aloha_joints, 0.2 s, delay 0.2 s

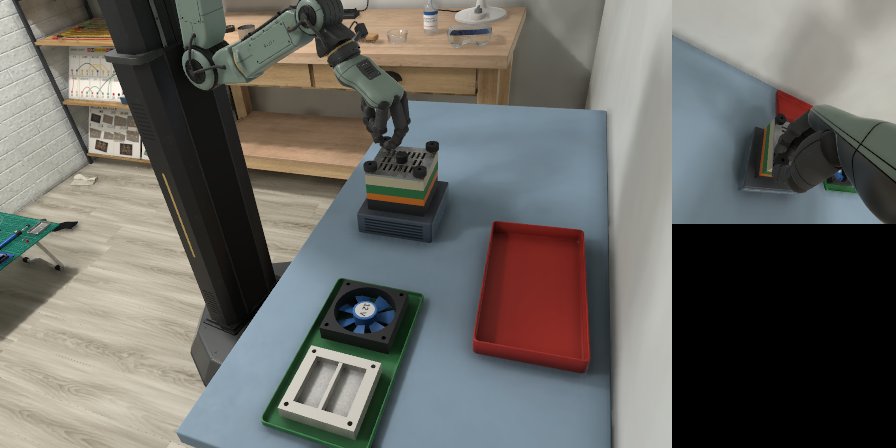R joints 1 -15 132 -8 -81 11, 456 -16 152, -1 0 -100, 97 -23 -1, 15, tips 20 40 148, 31 74 149, 8 74 149, -14 49 71. Torso joints 770. Camera 876 -818 623, -46 66 -60, 86 50 -12
[0.019, -0.257, 2.299, -0.136, -1.417, 0.192, 0.13, 0.020, 0.040, 0.148, 0.031, 0.074, 0.149, 0.008, 0.074, 0.149, -0.014, 0.049, 0.071, 0.770]

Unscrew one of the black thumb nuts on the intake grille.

[0.244, -0.216, 2.265, 0.292, -1.467, -0.436, 0.00, 0.021, 0.058, 0.142, 0.029, 0.065, 0.147, 0.008, 0.067, 0.146, -0.014, 0.051, 0.067, 0.770]
